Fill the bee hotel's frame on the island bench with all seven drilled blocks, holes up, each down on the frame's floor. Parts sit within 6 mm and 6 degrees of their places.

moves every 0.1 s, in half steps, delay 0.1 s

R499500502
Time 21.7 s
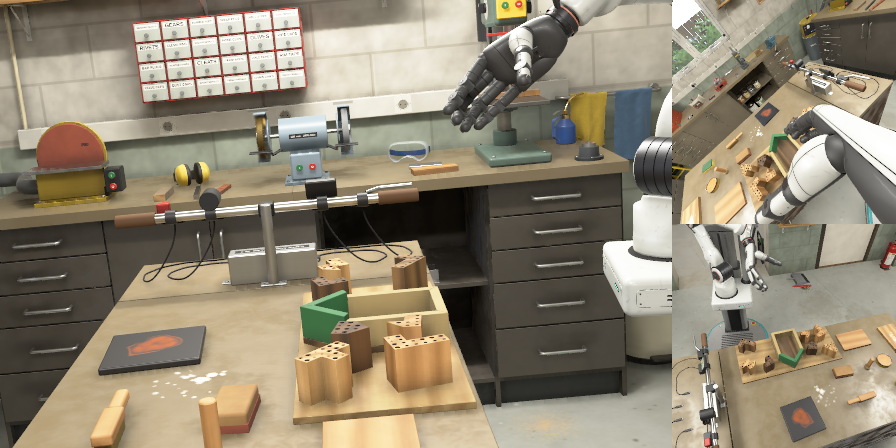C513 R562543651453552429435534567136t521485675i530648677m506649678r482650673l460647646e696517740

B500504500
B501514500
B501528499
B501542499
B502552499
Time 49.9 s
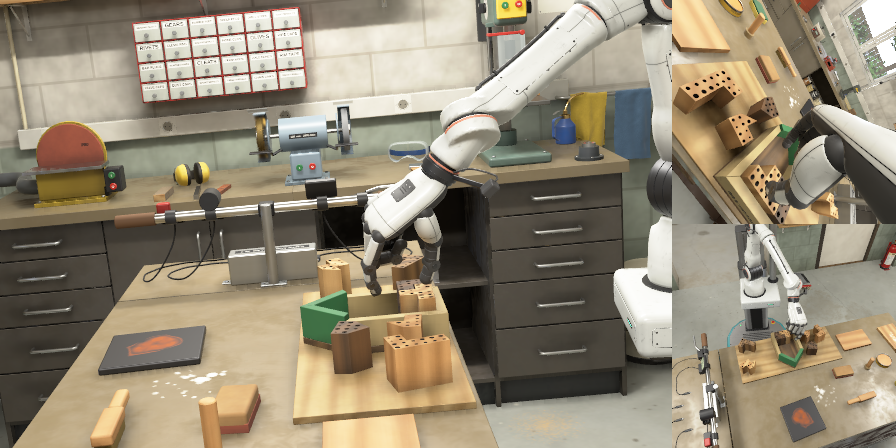C513 R517617632497595532403505475045t521521677i521612678m509562605r486558593l469556583e637507656

R475498479489470494500l501499501
R476498482489472494500l501499501
R476498482489472494500
R474498481490470493500
R474498477488466492500
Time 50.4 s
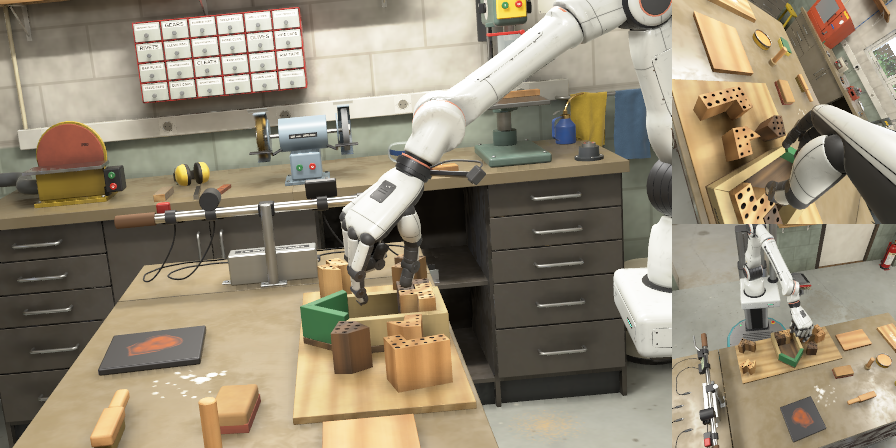C513 R509617625495597522416508446045t521521677i521612678m509562605r486557594l470555585e630509655

R471500474486462491500
R467500473486460491500
R462500469486454491500
R460500466484452491500
R462502467484454491500
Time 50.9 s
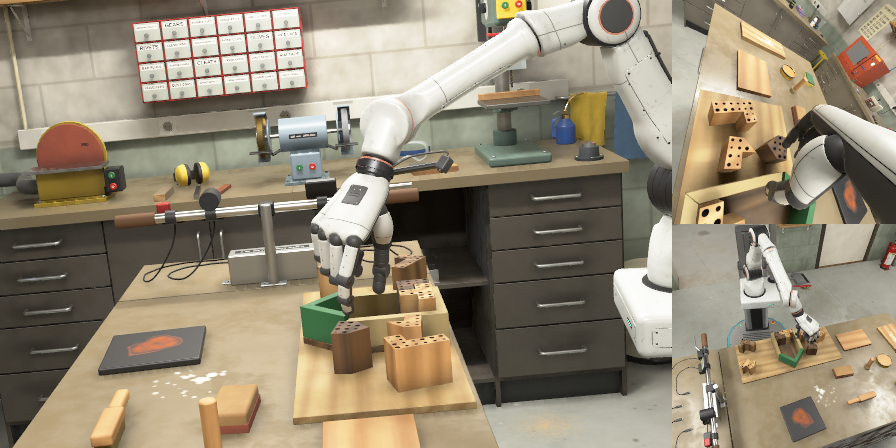C513 R499617616497599511444507417045t521521677i521612678m509562605r486557594l470555585e614515655

R464508469485456493500
R472514474489464494500
R483518482491476495500
R492514491494486498500
hold
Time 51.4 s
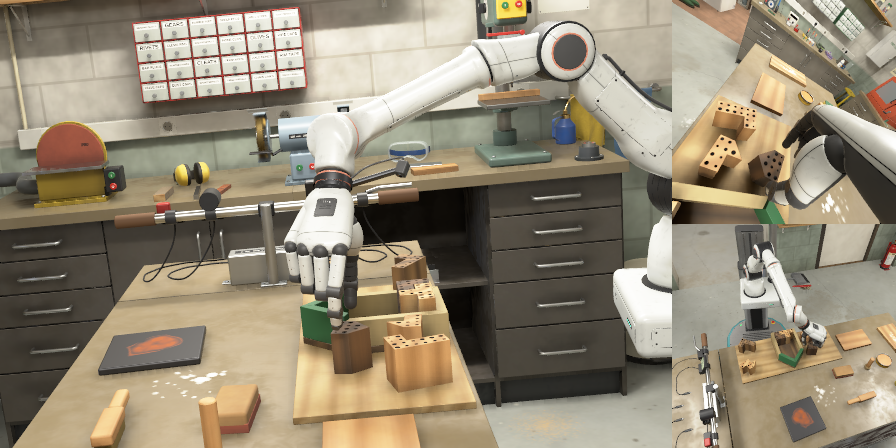C513 R491620609500600501474501403045t521521677i521612678m509562605r486557594l470555585e595527654

hold
hold
hold
R502500501
R503504499
R503508499
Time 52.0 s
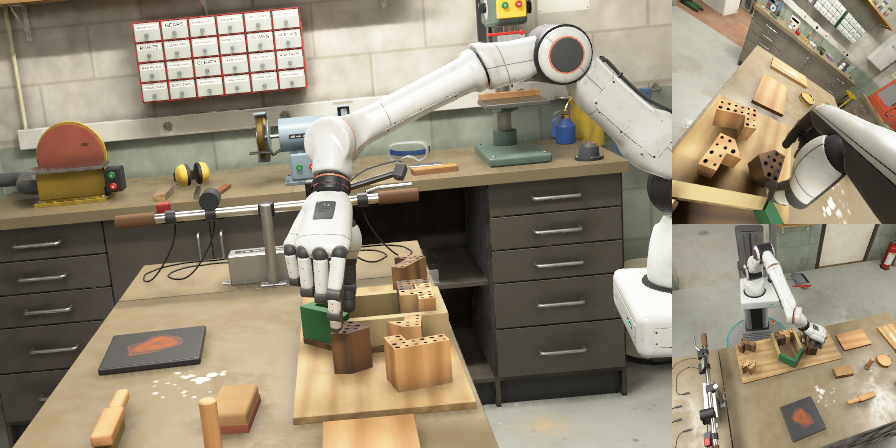C513 R491621608500600500475500403045t521521677i521612678m509562605r486557594l470555585e594529654

R502508501
R501508503
R501510503
R504510501
R504510501
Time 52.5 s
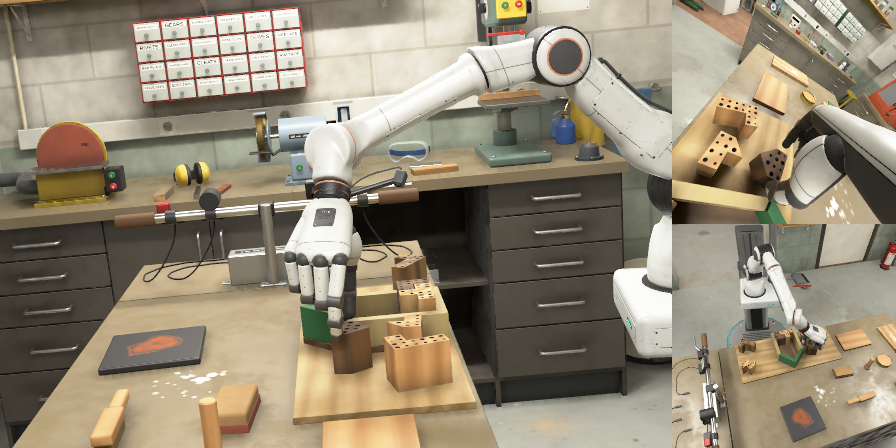C513 R491624608500600500475500403045t521521677i521612678m509562605r486557594l470555585e593529653

R504508501
R502510501
R502510501
R501508503
R503502503
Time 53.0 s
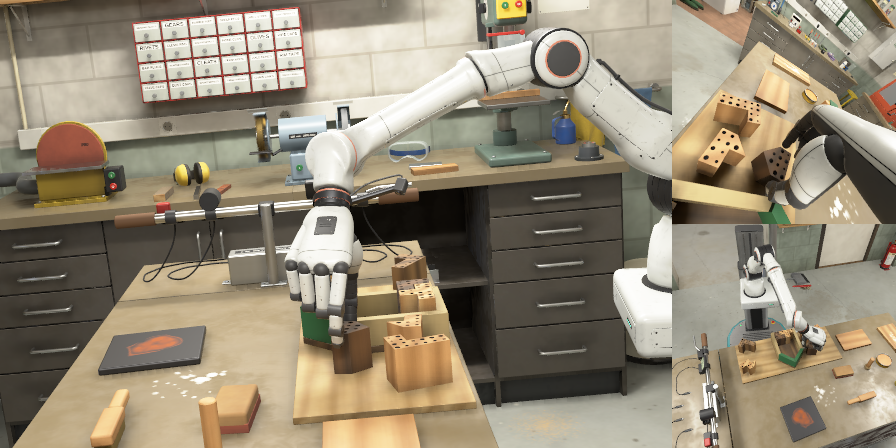C513 R491627608500600500475500403045t521521677i521612678m509562605r486557594l470555585e592530653

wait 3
Rt501500500
hold
hold
R501496503
hold
hold
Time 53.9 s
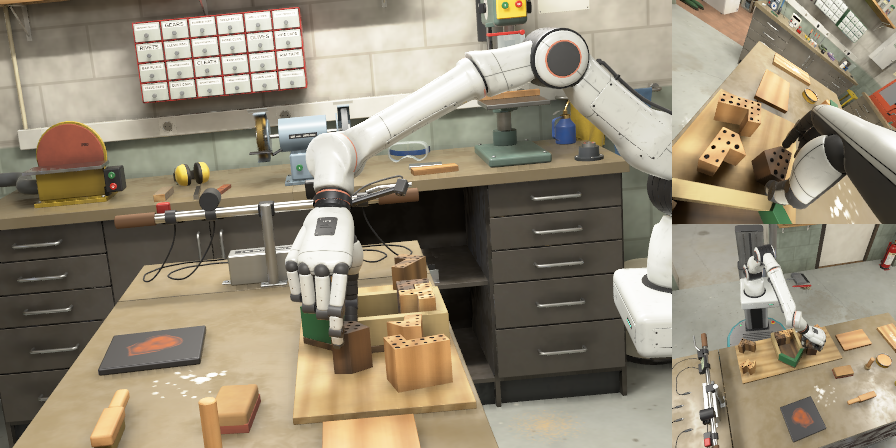C513 R491627608500600500475500403045t522521677i521612678m509562605r486557594l470555585e592530653

hold
Rt500504500i500496500
Rt500510500i500490500
Rt500512500i500488500
Rt500506499i501494499r500500499l500500499
Rt501515497i502485497m500500496r500501496l500501497
Rt502527493i503474493r500500496l501500496
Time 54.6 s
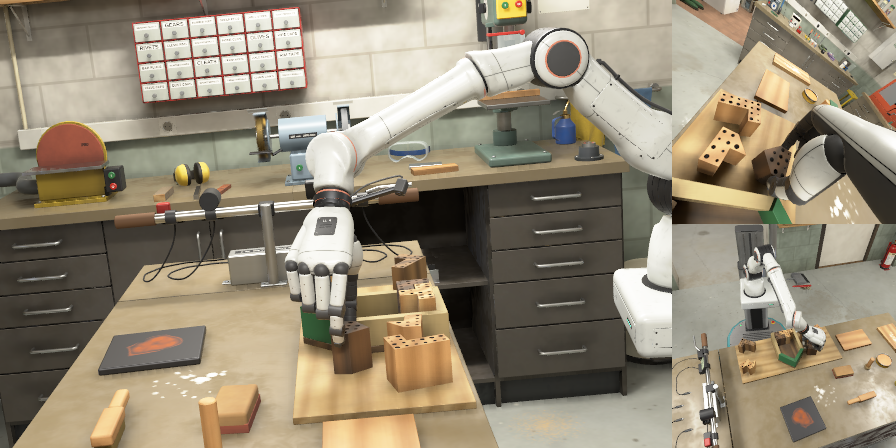C513 R491627608500600500475500403034t522528677i521604678m509562605r486557594l470555584e592530653

Rt502531492i503470492m500500495r500500496l501501496
Rt502532492i504468491m500500495r500500496l501501496
Rr500500496
Rm500500496r500501496l500501497
Rm500500496r500501496l500501497
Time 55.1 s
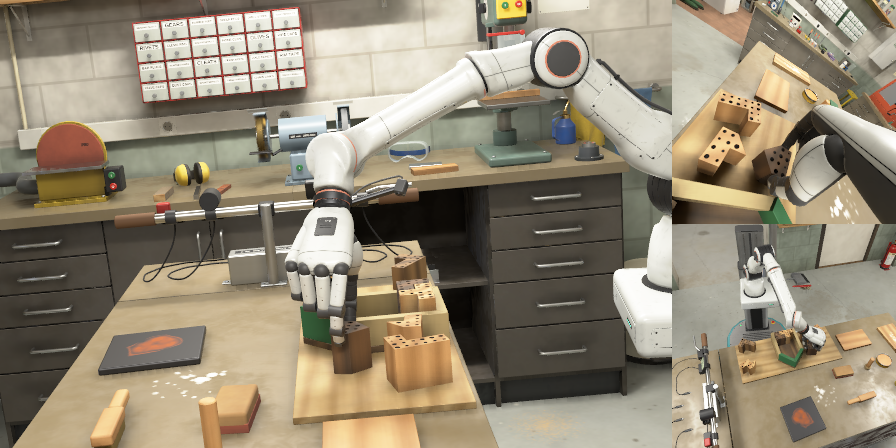C513 R491627608500600500475500403031t521530676i522603678m509562597r486557587l470557578e592530653

R502494501
R504482501500502500500t503532492m500500496r499501496l500501497
R503468503500506500500
R502450507501514498500m500501497r499502498l500501498
R502438513501524498500
